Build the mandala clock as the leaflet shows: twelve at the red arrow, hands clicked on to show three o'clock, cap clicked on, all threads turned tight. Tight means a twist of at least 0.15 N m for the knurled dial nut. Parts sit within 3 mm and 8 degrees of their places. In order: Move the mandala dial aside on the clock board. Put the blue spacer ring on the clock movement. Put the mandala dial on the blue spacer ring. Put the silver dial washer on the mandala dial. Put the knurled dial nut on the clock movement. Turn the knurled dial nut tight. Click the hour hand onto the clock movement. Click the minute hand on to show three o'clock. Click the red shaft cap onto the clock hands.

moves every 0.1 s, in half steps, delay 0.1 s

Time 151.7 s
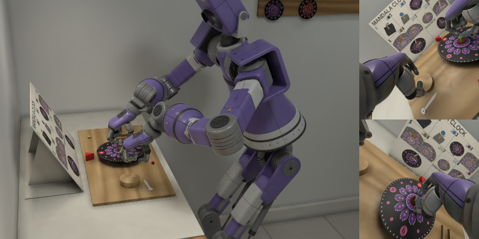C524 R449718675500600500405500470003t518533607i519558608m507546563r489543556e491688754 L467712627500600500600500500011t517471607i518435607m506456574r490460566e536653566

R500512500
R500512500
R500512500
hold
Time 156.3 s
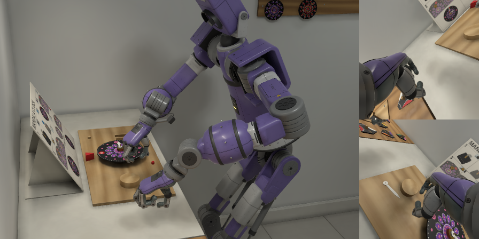C524 R470717636501600501423501436013t518527607i518567608m506543574r490540565e488690727 L486712559500600500600500500013t517472606i518433607m506456574r490460566e579635558

R556540400498482499500
R547536415498486499500e522502435
R532526442497490501500e514498456
R517514468
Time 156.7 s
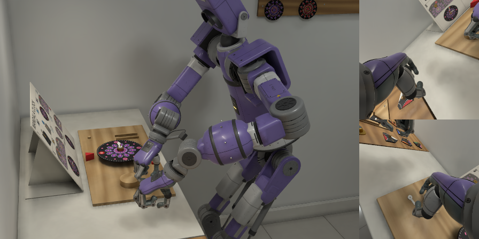C524 R480724616500600501431501427013t518527607i518567608m506543574r490540566e493691708 L486712559500600500600500500013t517472606i518433607m506456574r490460566e579635558

R504506489 L499500502500498500500
R500502500
hold
R499502502
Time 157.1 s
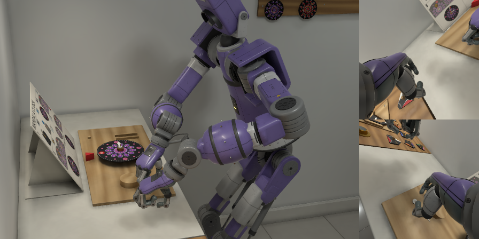C524 R481725615500600500432500427013t518527607i518567608m506543574r490540566e493691707 L486712559500600500600500501013t517472606i518433607m506456574r490460566e579635558

R499510502
R499520502
R499526502
R499526502
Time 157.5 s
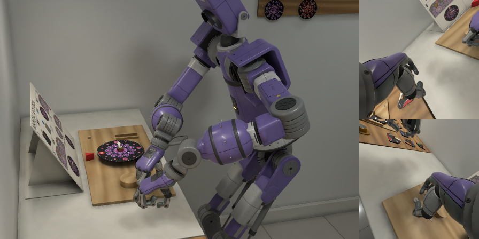C524 R481728615500600500432501427013t518527607i518567608m506543574r490540566e494692708 L486712559500600500600500501013t517472606i518433607m506456574r490460566e579635558

R499522502
R499514502
R500506500
hold
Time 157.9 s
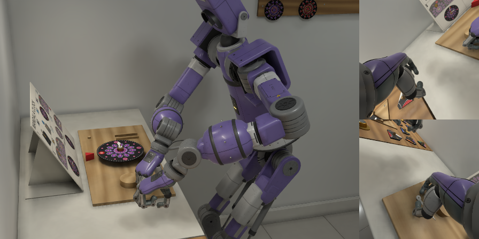C524 R481731615500600500432500427012t518527607i517566607m506543574r490540566e495693708 L486712559500600500600500501013t517472606i518433607m506456574r490460566e579635558

Ri499500500
hold
Rt500503500i500498501
R500502500t500505500i501496501
Ri501495501
Rt500503500i501495500
Ri500495500
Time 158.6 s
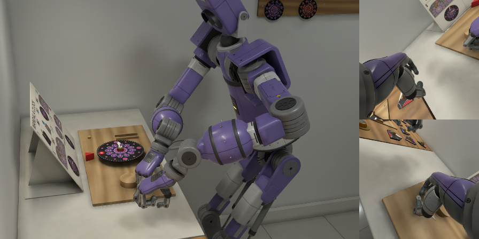C524 R481731615500600500432500427007t518531607i518563608m506543574r490540566e495693708 L486712559500600500600500501013t517472606i518433607m506456574r490460566e579635558

Rt500502500i500495500
Rt500502500i500496501
Rt500499499i500499500
Rt500502498i500497498m500500498r500500499
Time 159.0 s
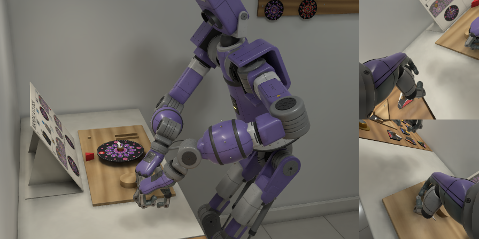C524 R481731615500600500432500427003t518533607i518558608m507543574r490540566e495693708 L486712559500600500600500501013t517472606i518433607m506456574r490460566e579635558

Rm500500497r500500497
Rt501504499i501497499m500500497
Rt500503499m500500497r500500497
Rm500500497r500501498
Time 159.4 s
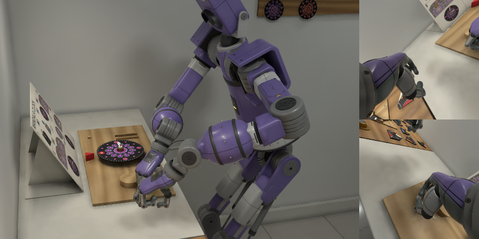C524 R481731615500600500432500427002t518533606i519558607m507543571r490540563e495693708 L486712559500600500600500501013t517472606i518433607m506456574r490460566e579635558

R500502500
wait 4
R500496500
R500490500
R498474499t500503499i500495498
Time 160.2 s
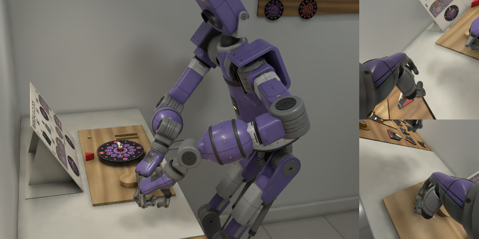C524 R481731615500600500432500427002t518534606i519558608m507543569r490541561e495693708 L486712559500600500600500501013t517472606i518433607m506456574r490460566e579635558

R497458503500496500500t501504498m500501499r500500499
R487448523500482500500t501505498i501494497m500501498
R475448546500468500500t501506497i502493496r500501498
R462458569501454498500 L500500500
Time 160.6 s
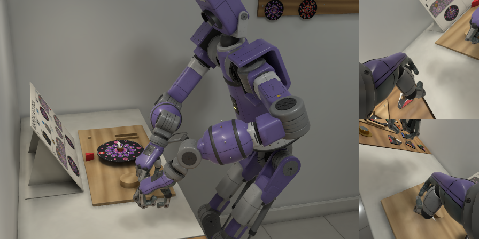C524 R479722618500600500438500422002t518533607i519557608m507544567r490541560e490690713 L486712559500600500600500501013t517472606i518433607m506456574r490460566e579635558

R454464583501442498500t500508496i501492496m500500498r500501498
R451470590500438500500e444450607
R451472590500436500500t501509496m500500497r500501498
R451478590501438498500
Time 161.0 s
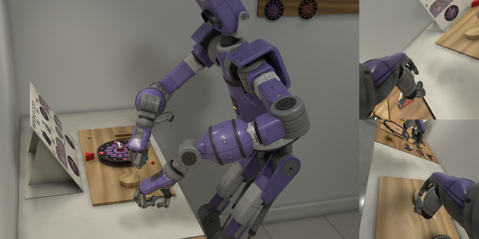C524 R470715635499600501474500403002t518533607i518557608m507544565r490542558e479681734 L486712559500600500600500501013t517472606i518433607m506456574r490460566e579635558

R451482590501438498500
R450490592501436498500
R448494591499436497500
R450500587499438497500
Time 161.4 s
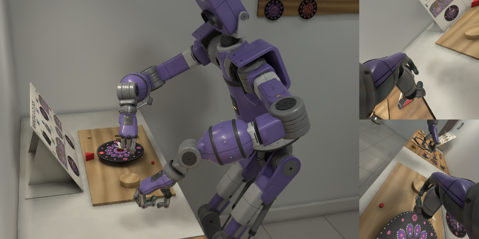C524 R462712652499600501513501401002t518533607i518557608m507544563r490543557e475674745 L486712559500600500600500501013t517472606i518433607m506456574r490460566e579635558

R450502587501438498500
R458510578500446500500
R466516562500456500500
R481520537501474498500
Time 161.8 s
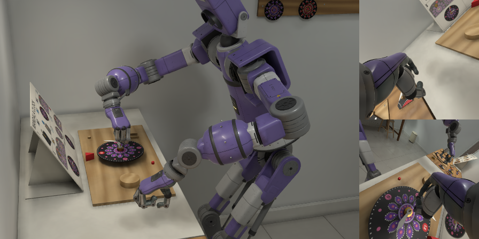C524 R451713670499600500556500417002t518533607i518557608m507544563r490543557e474668750 L486712559500600500600500501013t517472606i518433607m506456574r490460566e579635558

R490518515503490499500
R499512504502498501500
hold
hold
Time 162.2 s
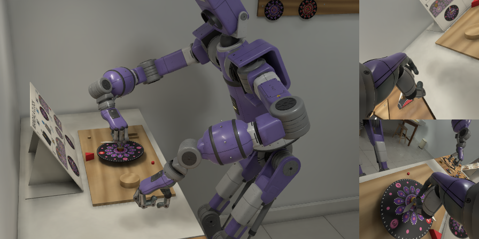C524 R449716674500600500563500422002t518533607i518557608m507544563r490543557e474669749 L486712559500600500600500501013t517472606i518433607m506456574r490460566e579635558

hold
R499502497501498498500
R499502497501496498500
R501506498500494500500
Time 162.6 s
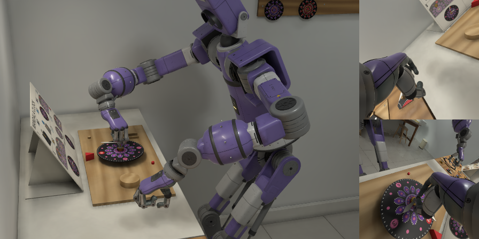C524 R449716673500600500564500423002t518533607i518557608m507544563r490543557e474669748 L486712559500600500600500501013t517472606i518433607m506456574r490460566e579635558

R500510500
R500512500
R500510500
R500512500
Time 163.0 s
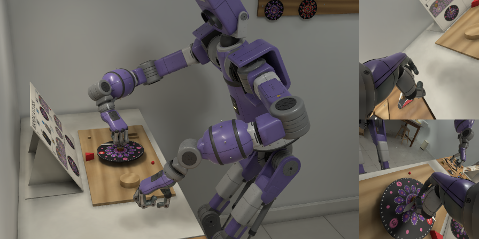C524 R449718673500600500565500424002t518533607i518557608m507544563r490543557e474669748 L486712559500600500600500501013t517472606i518433607m506456574r490460566e579635558

R500512500
R500510500
hold
R500500500
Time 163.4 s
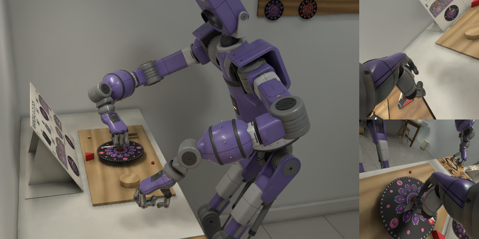C524 R449720673500600500565500424002t518533607i518557608m507544563r490543557e474670748 L486712559500600500600500501013t517472606i518433607m506456574r490460566e579635558

hold
hold
hold
hold
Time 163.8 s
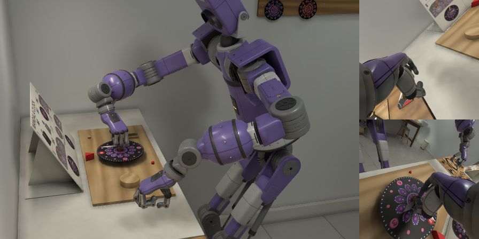C524 R449720673500600500565500424002t518533607i518557608m507544563r490543557e474670748 L486712559500600500600500501013t517472606i518433607m506456574r490460566e579635558

hold
R500500500500496500500
R500500500500492500500
hold
hold
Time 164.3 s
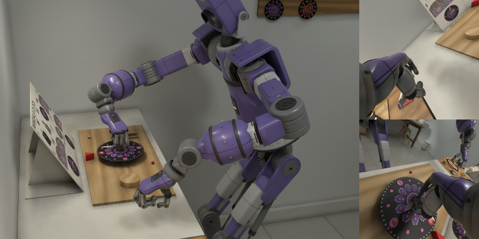C524 R449720673500600500568500426002t518533607i518557608m507544563r490543557e474670747 L486712559500600500600500501013t517472606i518433607m506456574r490460566e579635558

hold
R500504500
R500510500
R502512501
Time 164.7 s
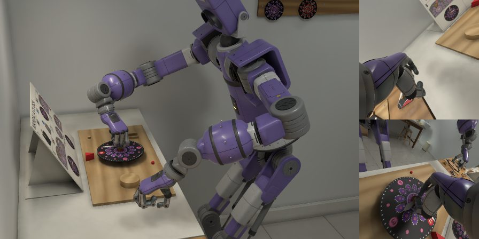C524 R449720673500600500568500426002t518533607i518557608m507544563r490543557e474670747 L486712559500600500600500501013t517472606i518433607m506456574r490460566e579635558

R502514501t500508496i502491495m500501499r500500499
R502516501
R502516501
R502516501
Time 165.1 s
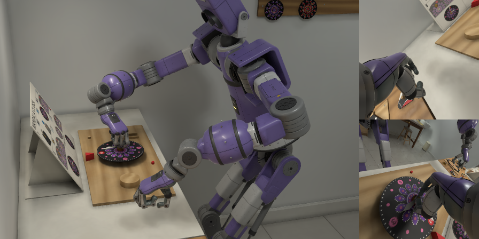C524 R449720673500600500568500426003t518533606i519557607m507545563r490543556e474670747 L486712559500600500600500501013t517472606i518433607m506456574r490460566e579635558

hold
hold
R502514501t500504498i501495498 L497500523500498500500t500499500i500501500
R502512501t500500501i500499500 L497498550500494500500t500496499i500504499m500500498r500500499
R502510501t500499500i500501500 L495498587500490500500t500499500i500501500m500501500r500500499
